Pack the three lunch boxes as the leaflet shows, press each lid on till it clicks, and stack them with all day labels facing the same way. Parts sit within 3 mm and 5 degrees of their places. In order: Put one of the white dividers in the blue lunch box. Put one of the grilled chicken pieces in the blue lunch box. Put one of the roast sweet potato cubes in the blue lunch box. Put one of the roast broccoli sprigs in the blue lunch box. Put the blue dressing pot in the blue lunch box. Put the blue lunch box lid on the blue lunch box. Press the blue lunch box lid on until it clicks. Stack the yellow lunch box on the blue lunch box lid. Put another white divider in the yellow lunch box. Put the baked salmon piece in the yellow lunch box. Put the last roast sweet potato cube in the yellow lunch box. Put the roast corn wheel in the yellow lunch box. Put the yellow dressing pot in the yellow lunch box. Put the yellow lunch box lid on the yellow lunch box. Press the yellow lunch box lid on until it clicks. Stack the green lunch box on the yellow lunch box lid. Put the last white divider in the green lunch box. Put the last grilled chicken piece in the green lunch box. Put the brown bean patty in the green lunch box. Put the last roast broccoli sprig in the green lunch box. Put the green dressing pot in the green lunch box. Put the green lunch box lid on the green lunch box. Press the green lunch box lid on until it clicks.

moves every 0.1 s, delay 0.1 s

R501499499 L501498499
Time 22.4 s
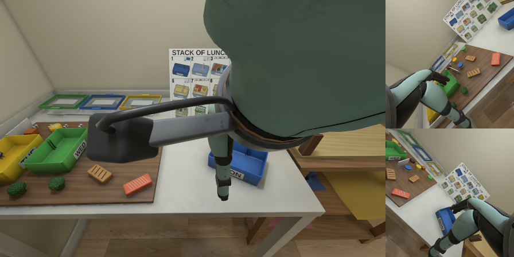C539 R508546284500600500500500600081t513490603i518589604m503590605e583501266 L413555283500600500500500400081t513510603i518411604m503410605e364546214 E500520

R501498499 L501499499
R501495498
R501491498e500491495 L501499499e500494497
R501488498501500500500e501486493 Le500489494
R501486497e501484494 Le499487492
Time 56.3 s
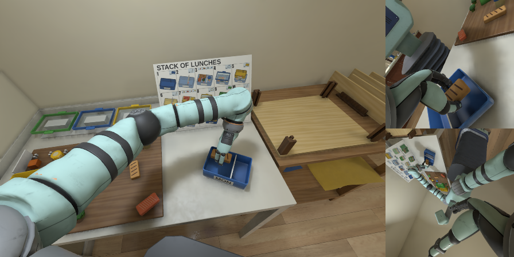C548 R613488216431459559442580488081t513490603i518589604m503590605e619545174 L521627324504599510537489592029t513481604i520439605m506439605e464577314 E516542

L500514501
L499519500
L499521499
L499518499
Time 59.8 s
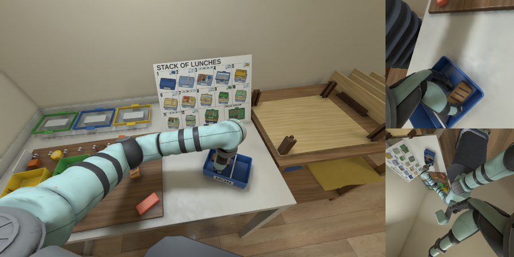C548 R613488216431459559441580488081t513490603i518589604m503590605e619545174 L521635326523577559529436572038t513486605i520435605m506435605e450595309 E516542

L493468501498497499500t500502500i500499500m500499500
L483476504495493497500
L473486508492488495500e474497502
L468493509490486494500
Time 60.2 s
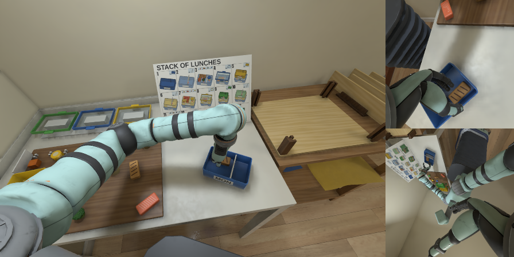C548 R613488216431459559441580488081t513490603i518589604m503590605e619545174 L518623327522578558523438575040t513487605i520435605m506434605e445587314 E516542

L466498509490485494500
L465500509491484495500
L465500510491484495500
L465499510491484495500
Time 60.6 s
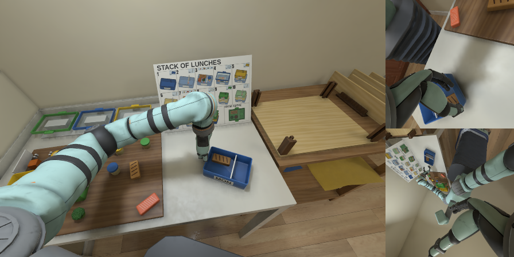C548 R613488216431459559442580488081t513490603i518589604m503590605e619545174 L504622331517585551499449586041t513488604i520435605m506434605e431588312 E516542

L465499510492484496500e470502490
L465500509492484496500
L465500509492484497500
L466499510492483497500
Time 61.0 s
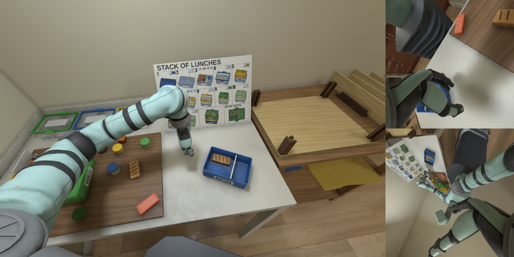C548 R613488216431459559441580488081t513490603i518589604m503590605e619545174 L488623335512590543474461589041t513488604i520434605m506434605e416588308 E516542

L466499510493483497500
L465500509493483498500
L465500509493483498500
L465500510494483498500e480498487
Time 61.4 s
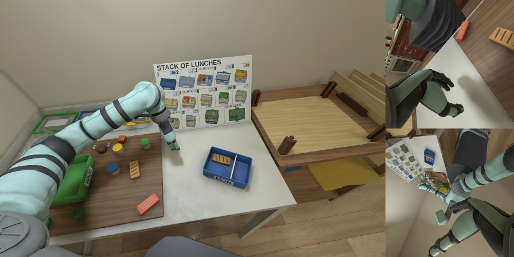C548 R613488216431459559441580488081t513490603i518589604m503590605e619545174 L473623340506594534451473583041t513488604i520435605m506434605e405586303 E516542

L465500510494482499500e482498488
L466500509494482500500
L466500509494482500500
L465500510495482500500
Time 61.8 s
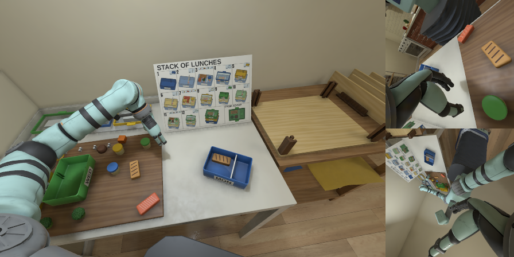C548 R613488216431459559442580488081t513490603i518589604m503590605e620545174 L458623344500597526429482568041t513488604i520434605m506434605e396584297 E516542

L465500509495482500500
L465499509495482501500
L466500510495482501500
L466500510496482502500
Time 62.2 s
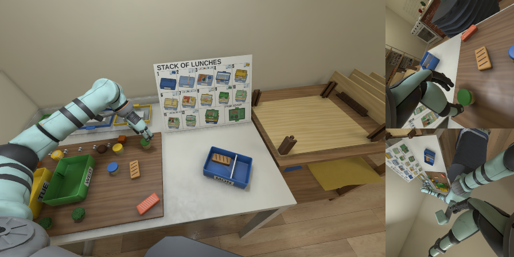C548 R613488216431459559442580488081t513490603i518589604m503590605e620545174 L443624348494598517413486548041t513488604i520435605m506434605e390581293 E516542

L466500509497482502500
L466500509497482502500
L466500509497483503500
L470502508497485503500
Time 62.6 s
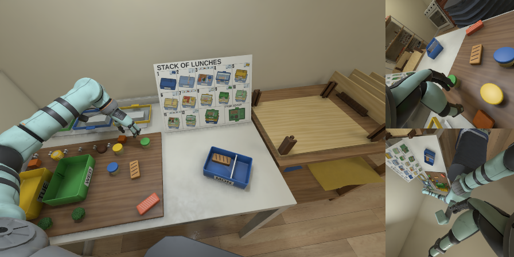C548 R613488216431459559442580488081t513490603i518589604m503590605e620545174 L428624352488599508404487523041t513488604i520435605m506434605e385577290 E516542

L476505506497487503500
L484507504498490503500
L491508502500494502500
L496505500
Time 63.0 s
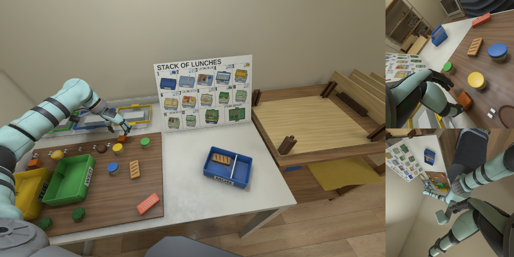C548 R613488216431459559442580488081t513490603i518589604m503590605e620545174 L417627355483599501401483504041t513488604i520435605m506434605e384576289 E516542

hold
L500499499500500500500
hold
L500500499
L500506499
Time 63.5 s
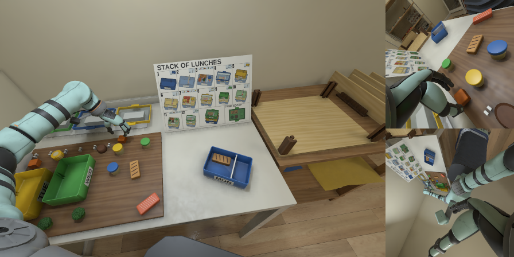C548 R613488216431459559442580488081t513490603i518589604m503590605e620545174 L416629355483598500402483502041t513488604i520435605m506434605e384577288 E516542

L499513499
L499516499
L499516499
L500513499
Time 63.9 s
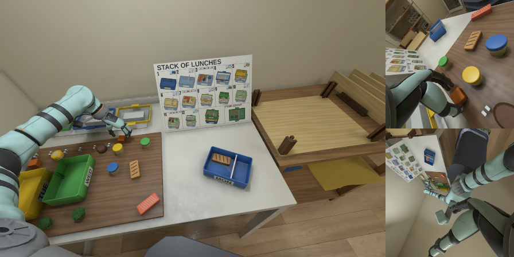C548 R613488216431459559442580488081t513490603i518589604m503590605e620545174 L416634355483598500402483502041t513488604i520435605m506434605e385580288 E516542

L500509499
L500504499
hold
L499499499
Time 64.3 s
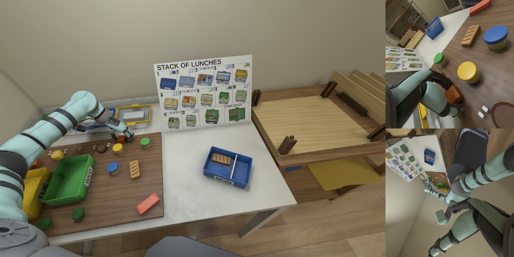C548 R613488216431459559442580488081t513490603i518589604m503590605e620545174 L416638355483598500402483502041t513488604i520435605m506434605e387582288 E516542

Lt500494500i500505500m500505500
Lt500488500i500511500m500511500
Lt500496500i500501500m500501500
Lt500492499i499503500m500503500
Lt501489497i499504499m499504498
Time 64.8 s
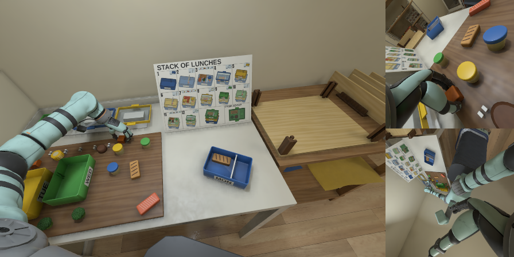C548 R613488216431459559442580488081t513490603i518589604m503590605e620545174 L416639355483598500402483502029t513481605i520441605m506440605e387582288 E516542

Lt501488497i499506499
Li499507499m500506498
hold
hold
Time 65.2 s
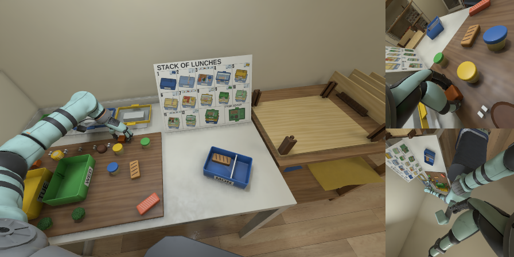C548 R613488216431459559442580488081t513490603i518589604m503590605e620545174 L416639355483598500402483502026t513479604i520440605m505440605e387582288 E516542

L501488499
L503477498500501500500i500506499
L513471494500503500500
L525470490500504500500
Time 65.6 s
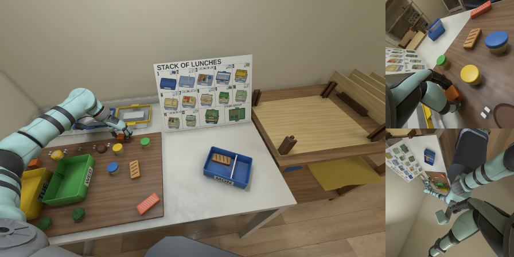C548 R613488216431459559442580488081t513490603i518589604m503590605e620545174 L417634355483598501402483502026t513479604i520441605m506440605e385580288 E516542

L536479485500504500500
L544490482500504499500
L547496482500505499500
L548497482499505499500e511510508
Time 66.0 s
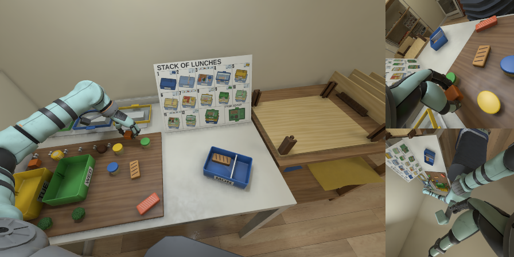C548 R613488216431459559442580488081t513490603i518589604m503590605e620545174 L432625349482598502402482508026t513479604i520441605m506440605e384577289 E516542

L548497481499505499500e514512510
L548497481500505499500
L547497481500505500500
L547497481500505500500
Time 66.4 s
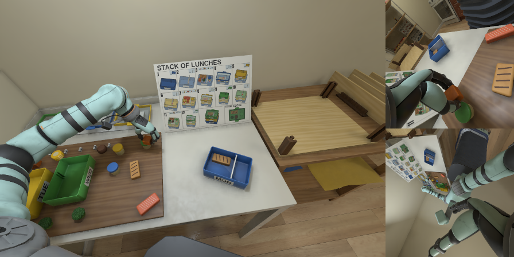C548 R613488216431459559442580488081t513490603i518589604m503590605e620545174 L453625342483598503403482516026t513479604i520441605m506440605e390581293 E516542

L547497481500505499500
L547497482500504499500
L547497482500505499500
L547497481500505499500e532511516
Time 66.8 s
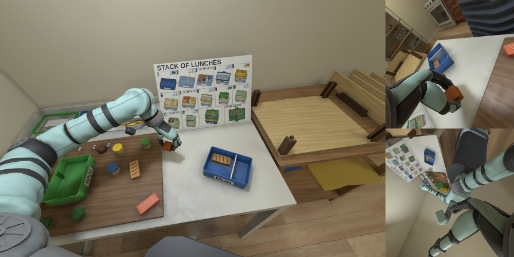C548 R613488216431459559442580488081t513490603i518589604m503590605e619545174 L474624334482598505404482523026t513479604i520441605m506440605e400584300 E516542

L546496481500505499500e534511515
L546496482500505499500e536508514
L546497482500504499500e538506513
L544497482500504499500e539505511
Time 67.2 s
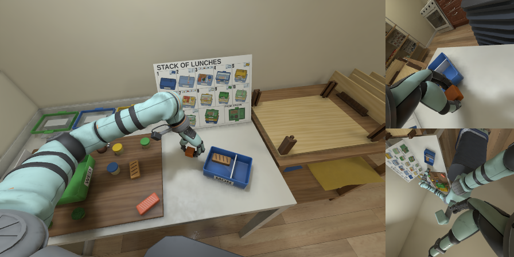C548 R613488216431459559442580488081t513490603i518589604m503590605e619545174 L495623326483598506406482530026t513479604i520441605m506440605e415588307 E516542

L538499484500504499500e535505508
L531502487500504499500e530505504
L520506491
L510508495
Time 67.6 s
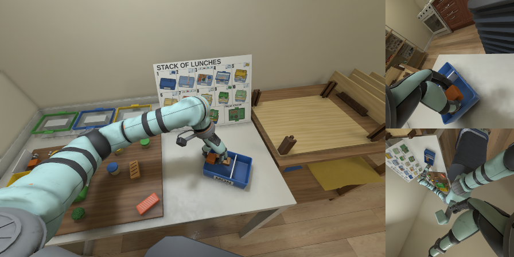C548 R613488216431459559441580488081t513490603i518589604m503590605e619545174 L512624319483598506408482536026t513479604i520441605m506440605e430590311 E516542

L503505497
hold
hold
hold
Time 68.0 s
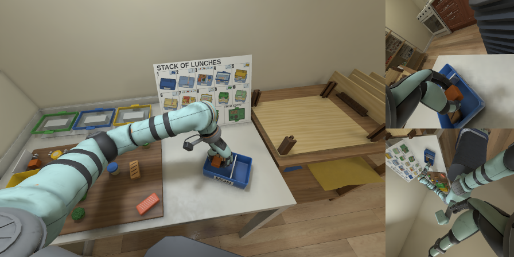C548 R613488216431459559442580488081t513490603i518589604m503590605e619545174 L516626318484599507408483536026t513479604i520441605m506440605e432592310 E516542

L499505499500499500500
L499513498500497500500
L498518498
L498521498
